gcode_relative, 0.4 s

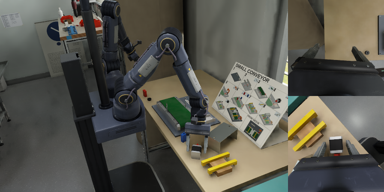R 292 -479 35, -27 -37 -89, -80 59 0, 66. L 308 338 176, 47 -5 -88, -9 -100 0, 110. Base. Camera -131 -1217 789, 23 85 -47, 94 -32 -11

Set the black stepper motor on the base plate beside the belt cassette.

T1 G91 G1 X0.1 Y0.5 Z-0.7 A0.0 B0.0 C-0.2 S31.7
